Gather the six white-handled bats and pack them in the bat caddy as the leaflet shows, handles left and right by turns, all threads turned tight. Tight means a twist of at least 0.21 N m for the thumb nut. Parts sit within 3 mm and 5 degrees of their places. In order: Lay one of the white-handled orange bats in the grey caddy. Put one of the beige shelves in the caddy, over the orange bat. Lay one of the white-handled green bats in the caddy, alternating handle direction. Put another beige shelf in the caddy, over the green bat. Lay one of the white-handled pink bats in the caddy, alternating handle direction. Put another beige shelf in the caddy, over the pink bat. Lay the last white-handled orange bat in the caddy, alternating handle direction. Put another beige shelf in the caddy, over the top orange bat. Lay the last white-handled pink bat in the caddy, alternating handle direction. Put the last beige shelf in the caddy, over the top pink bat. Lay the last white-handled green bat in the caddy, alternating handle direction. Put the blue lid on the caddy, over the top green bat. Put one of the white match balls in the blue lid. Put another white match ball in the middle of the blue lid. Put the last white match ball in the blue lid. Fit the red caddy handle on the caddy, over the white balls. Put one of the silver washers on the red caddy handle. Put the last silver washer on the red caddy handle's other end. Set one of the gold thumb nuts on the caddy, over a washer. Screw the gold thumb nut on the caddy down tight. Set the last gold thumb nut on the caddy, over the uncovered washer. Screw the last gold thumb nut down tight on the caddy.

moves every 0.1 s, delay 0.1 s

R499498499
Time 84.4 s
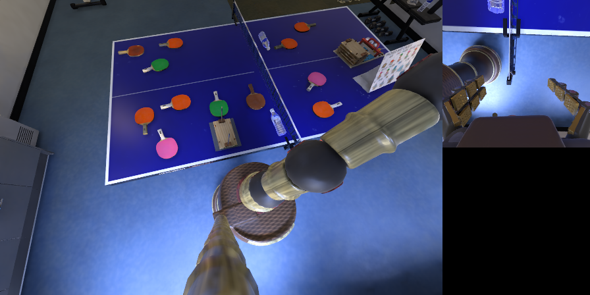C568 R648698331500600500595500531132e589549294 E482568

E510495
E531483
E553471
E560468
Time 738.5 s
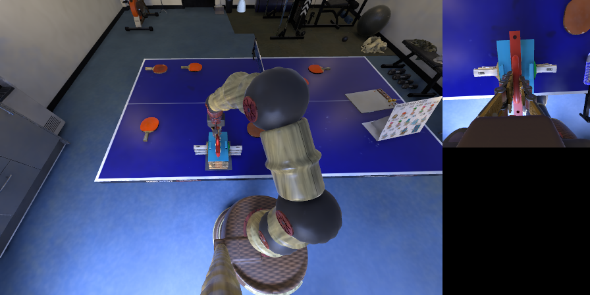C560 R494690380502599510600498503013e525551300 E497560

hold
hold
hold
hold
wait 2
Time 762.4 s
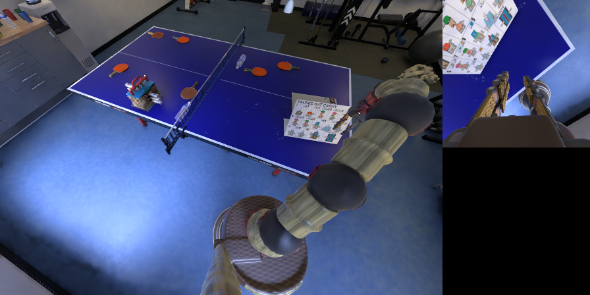C560 R675679381500600500545500411035e604572310 E497560

B488460509
B488458510
B488456511
B487455511
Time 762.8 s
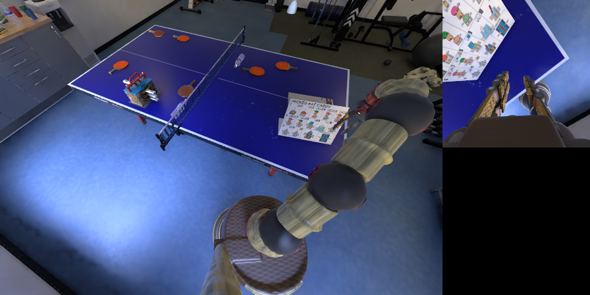C560 R675679381500600500545500411035e604572310 E497560

B487454511
B486452511
B486450512
B486449513
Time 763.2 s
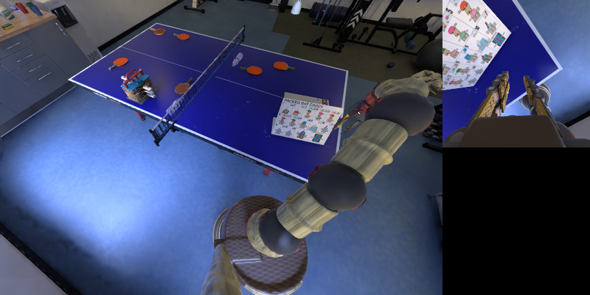C561 R675679381500600500545500411035e603572310 E497560

B485449513
B485448512
B485447513
B485446513
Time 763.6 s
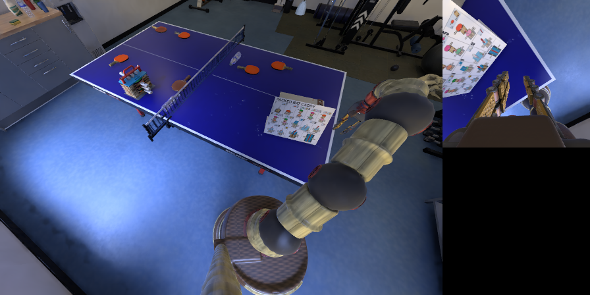C560 R675679381500600500545500411035e603572310 E497560

B484446513
B484446513
B485445513
B485445513
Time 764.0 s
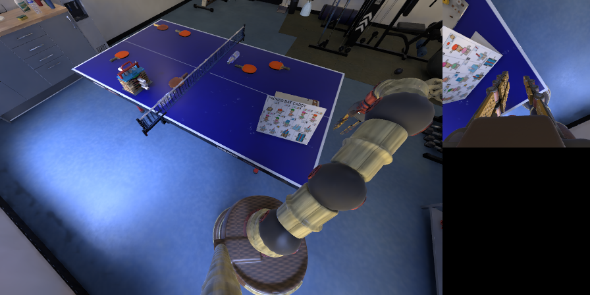C560 R675679381500600500545500411035e603572310 E497560

B484446514
B484446514
B485446513
B485447512
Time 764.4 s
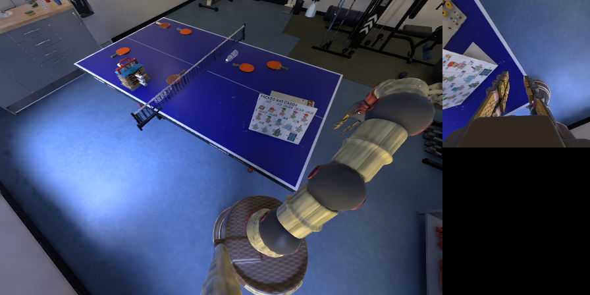C560 R674679381500600500545500411035e603572310 E497560

B485448512
B485448513
B486449513
B486450512
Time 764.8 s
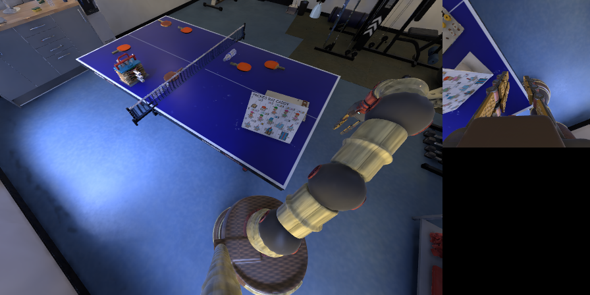C560 R674679381500600500545500411035e603572310 E497560

B486452511
B487453511
B487454511
B487456511
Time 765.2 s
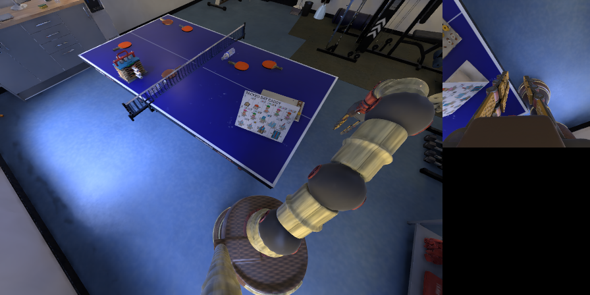C560 R674679381500600500545500411035e603572310 E497560

B488458511
B489460510
B489462509
B489464509
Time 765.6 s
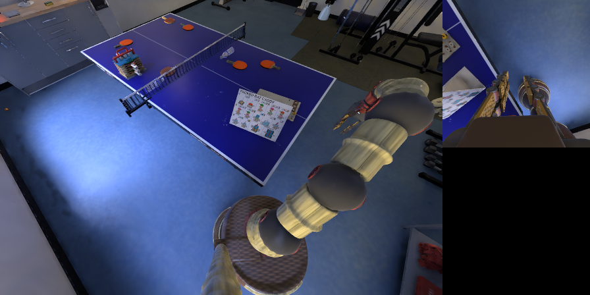C560 R674679381500600500545500411035e603572310 E497560

B490466508
B491468508
B492470507
B492473507
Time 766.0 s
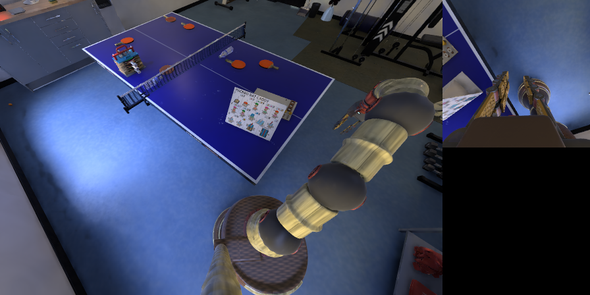C560 R674679381500600500545500411035e604572310 E497560

B493475506
B494478505
B494481505
B495483504
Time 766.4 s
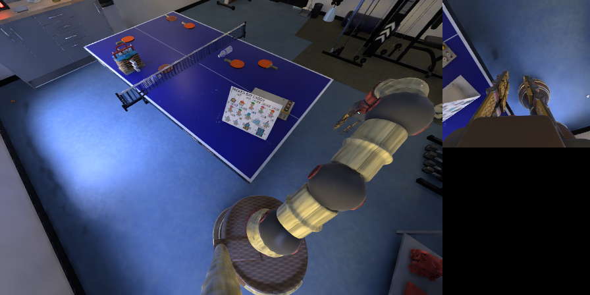C560 R674679381500600500545500411035e604572310 E497560

B496486503
B497489503
B497491503
B498494502
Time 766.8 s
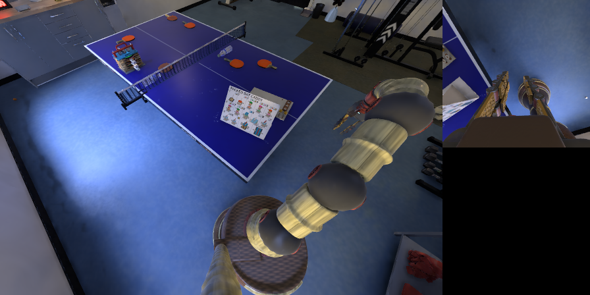C560 R674679381500600500545500411035e604572310 E497560

B499497501
B500497502
B501492508
B502484518
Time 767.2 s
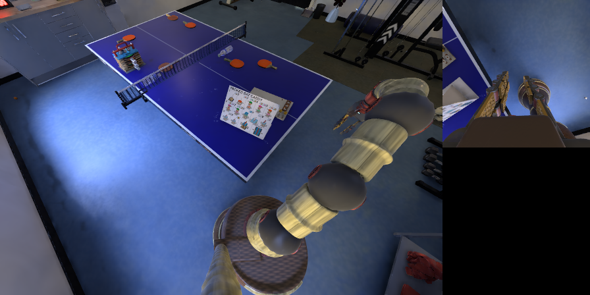C560 R675679381500600500545500411035e606572310 E497560

B503475528
B505467537
B507459546
B508453553
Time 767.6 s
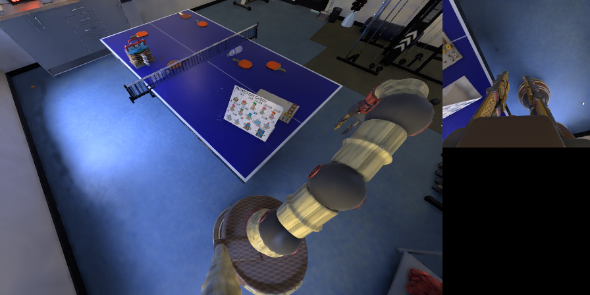C560 R676679381500600500545500411035e606573309 E497560

B508448559
B509444563
B510441566
B510440568
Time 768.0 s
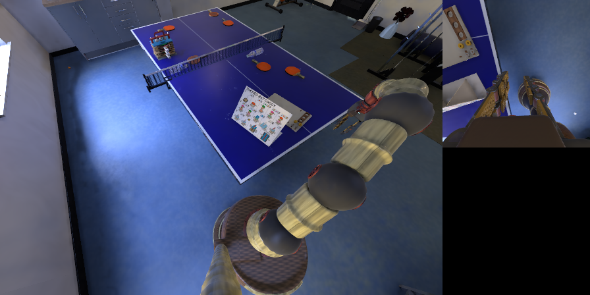C560 R675679381500600500545500411035e605572309 E497560

B510440568
B510441567
B510443564
B509446560
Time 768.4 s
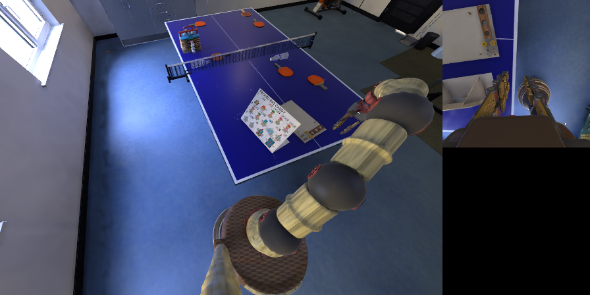C560 R674679381500600500545500411035e603572308 E497560

B508451555
B507458548
B505465539
B504473530
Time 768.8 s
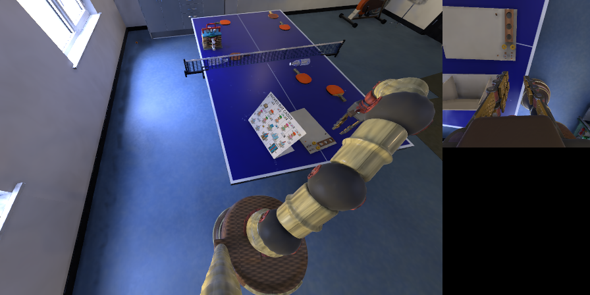C561 R674680381500600499545500411035e603572308 E497560

B503481522
B501490512
hold
hold
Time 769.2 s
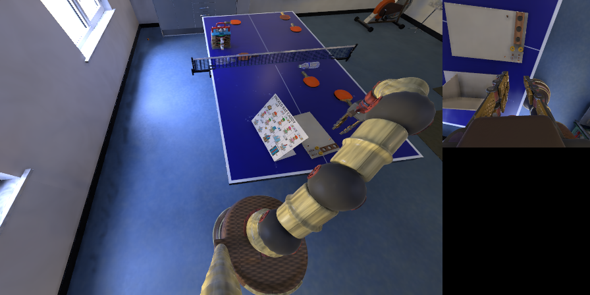C561 R673680380500600499545500411035e604571309 E497560

hold
hold
hold
R501505498500500500493
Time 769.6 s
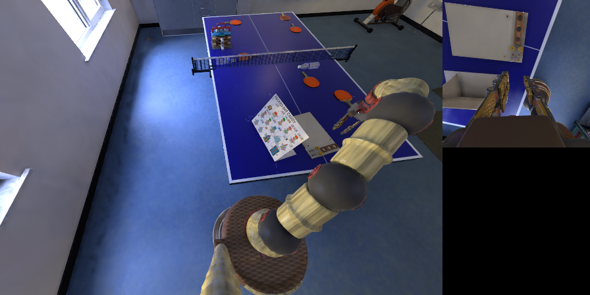C560 R675679381500600500545500411035e606572310 E497560

R501512497
R502524496
R505534496
R506545496
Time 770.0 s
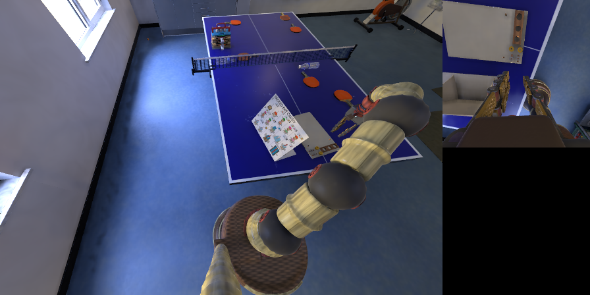C560 R676687380500600499545500411029e607575311 E497560

R506550495
R505552495
R504551497501501499500
R502551497
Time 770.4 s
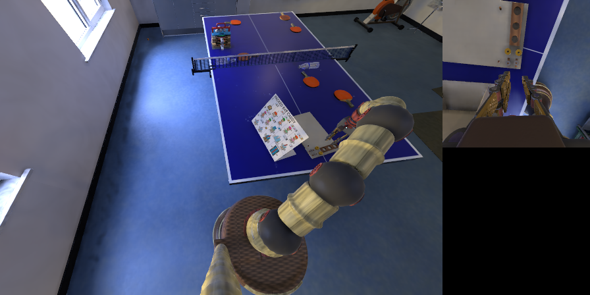C561 R679710379499600499544500410028e613586314 E497560

R501552497
R501552498
R500551499
R499547499
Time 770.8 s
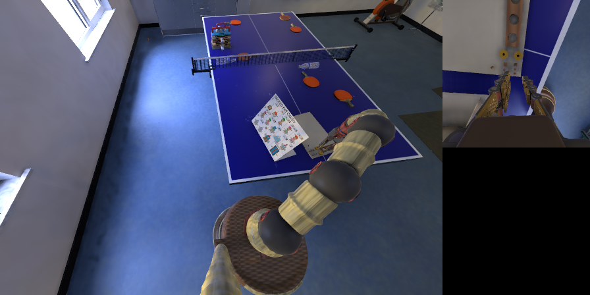C560 R680733378499600499544500410028e618600318 E497560

R499541499
R499529499
R498517499
R499506500
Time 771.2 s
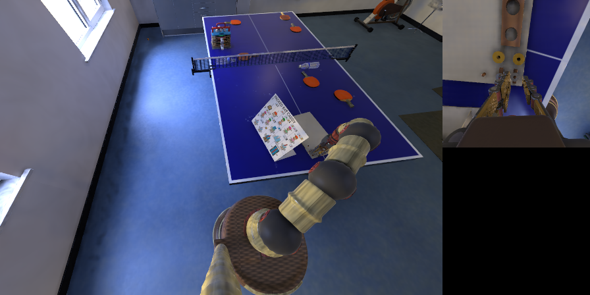C561 R679750378500600499544500410028e620613320 E497560

hold
hold
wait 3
R498497499
R497497499
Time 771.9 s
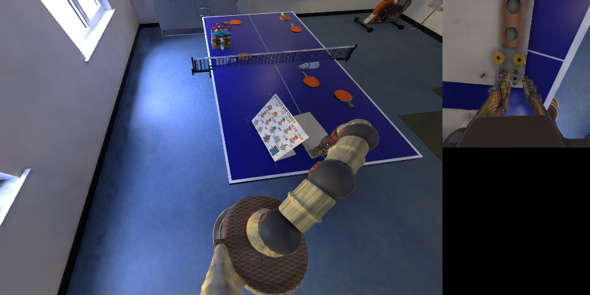C561 R680751378500600500544500410028e621614321 E497560

hold
hold
hold
R499499499
R499500499
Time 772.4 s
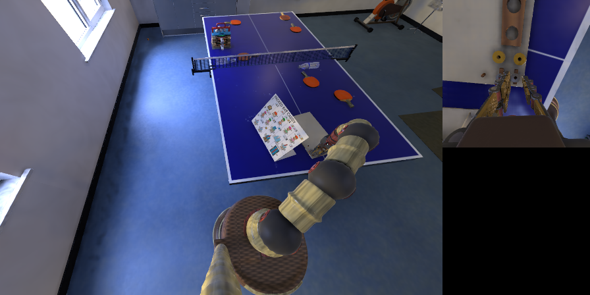C561 R679751378500600500544500410028e620614321 E497560

R499501499
R500502500
R500503500
R499503499500501500500
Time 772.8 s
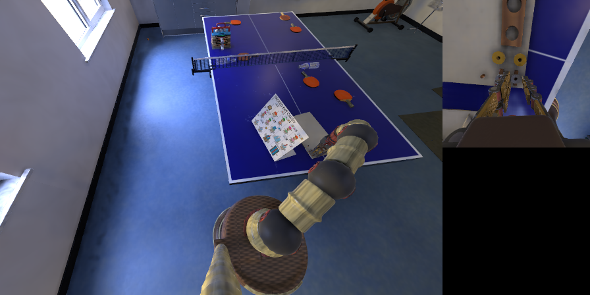C561 R679752378500600500544500410028e621615321 E497560

R498504499
R499503499
R499503499
R499502499
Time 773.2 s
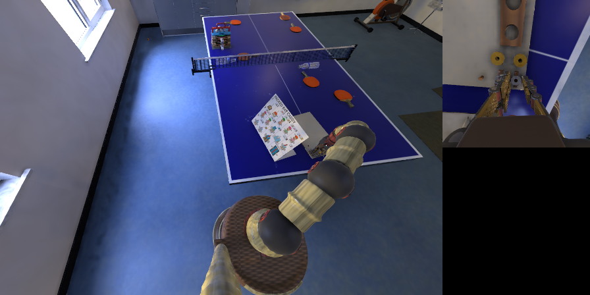C561 R679755378500600500543500410028e621617321 E497560

R499501499
hold
hold
R499498499500500500491
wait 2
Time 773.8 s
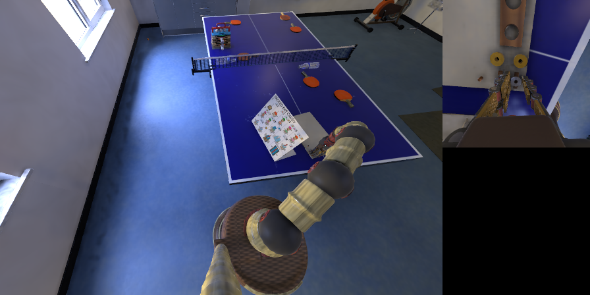C561 R679756378500600500543500410028e621618322 E497560

hold
hold
hold
hold
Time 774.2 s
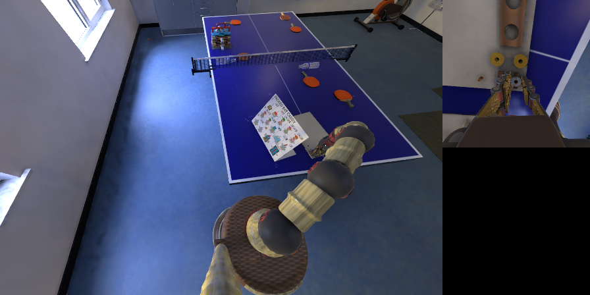C561 R679756378500600500543500410022e621619322 E497560

R499498499501500500495
hold
hold
R499491498
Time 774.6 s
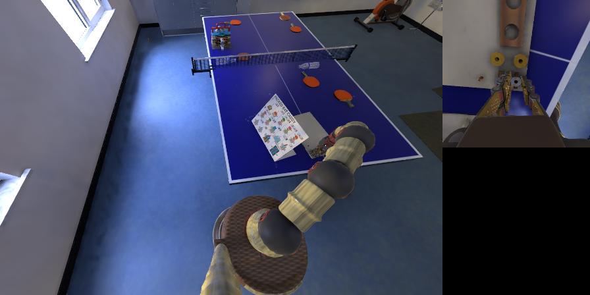C561 R679756379500600500543501410022e621618322 E497560

R499483499
R499470499
R498461498
R499451499
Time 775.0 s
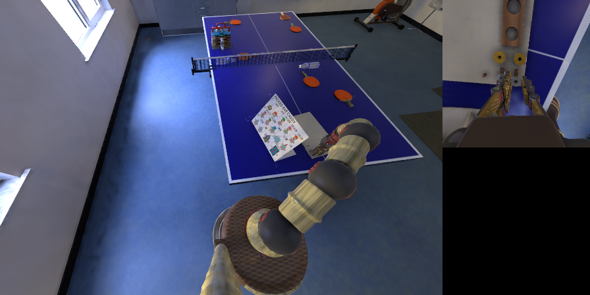C561 R679748378500600501543501410022e620613320 E497560

R499447499
R500445499
R500445499
R499445499
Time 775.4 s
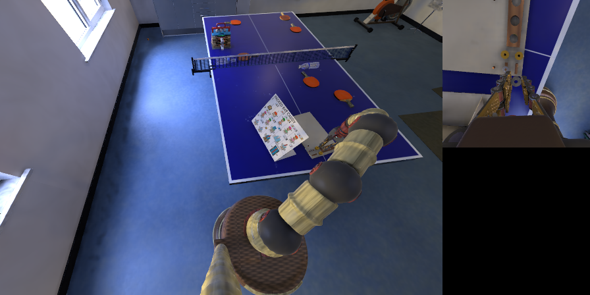C560 R679726378500600501543501410022e617598317 E497560

R499444499
R498444499
R495445500499499501500
R486450501499497501500
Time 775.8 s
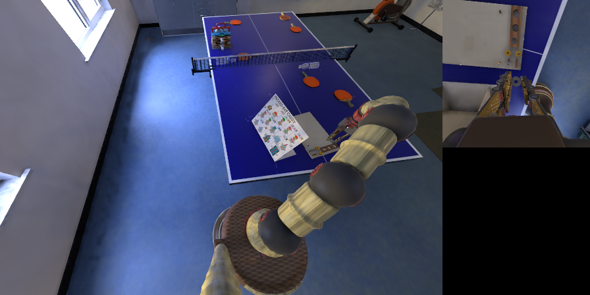C560 R679703379500600501543501410022e612584313 E497560

R476457502499496500500
R463468503500494500500
R454479504500492500500
R448490505499491501500
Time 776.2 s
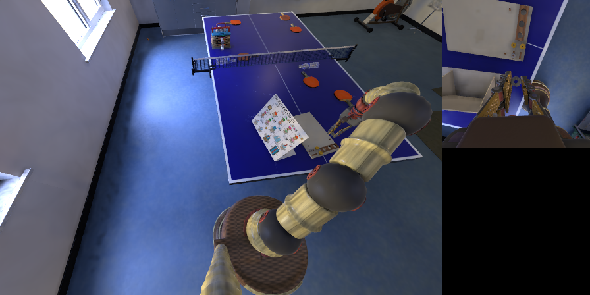C560 R667687380500600501550500413022e604572310 E497560

R447495505499491501500
R447497506500491501500
R447497505500491501500
R446497505500490501500
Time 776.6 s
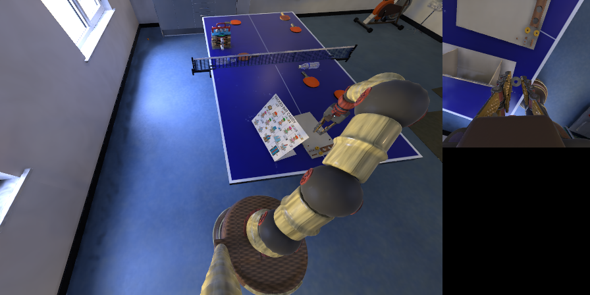C561 R645685383500600500561500421022e592563309 E497560

R446497505500490501500
R446496505500491500500
R446497505500491501500
R447497505500491501500
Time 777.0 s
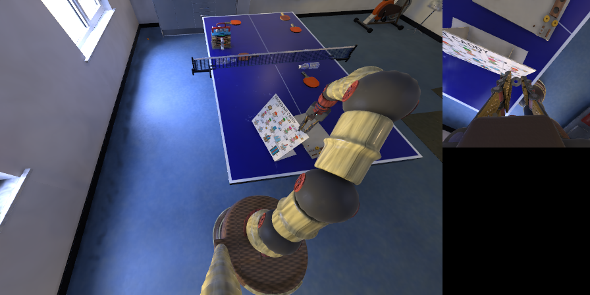C560 R622684385501600500572499431022e580558308 E497560

R447497505500491501500
R447496505500490501500
R446497505500490501500
R446497505500491501500
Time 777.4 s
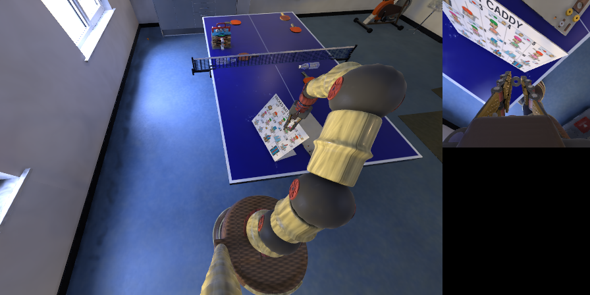C560 R600684388500600500581500442022e570554307 E497560

R447497505500491501500
R447497506501491501500
R447497505500491501500
R447496505500490500500
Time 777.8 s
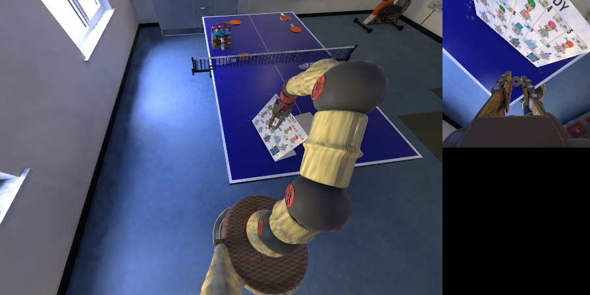C560 R577683391500600500588500453022e560552307 E497560

R447496506500490501500
R447497506500491501500
R448497505500491501500
R448497505501490501500
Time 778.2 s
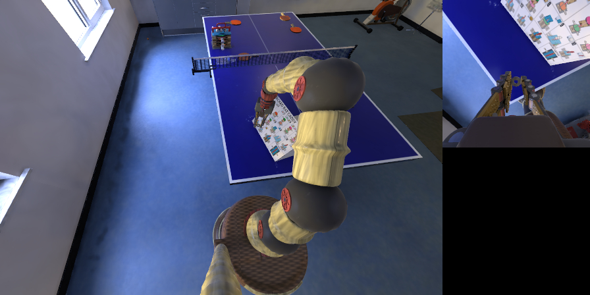C560 R554683393501600499594499467022e551551308 E497560

R448497506501490501500
R448497506500491501500
R448497505500491501500
R448497505500491501500
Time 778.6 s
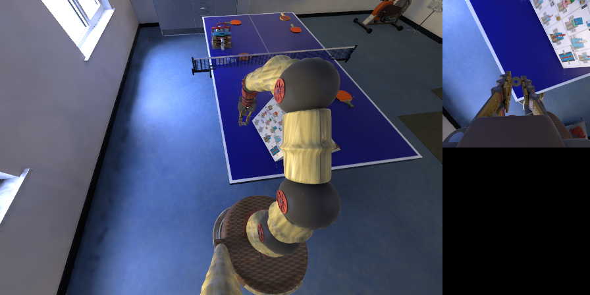C560 R531682396501600500598499480022e542552309 E497560

R449497505500491501500
R449497505500490501500
R450497506500490501500
R455497505500492501500
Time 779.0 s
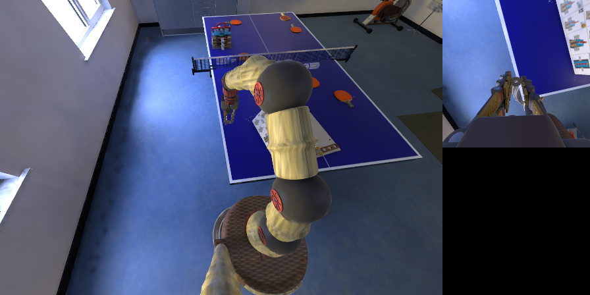C561 R509681399501600499600499495022e532555312 E497560

R463498503500494501500
R474497502501495501500
R485497501501497501500
R494497500
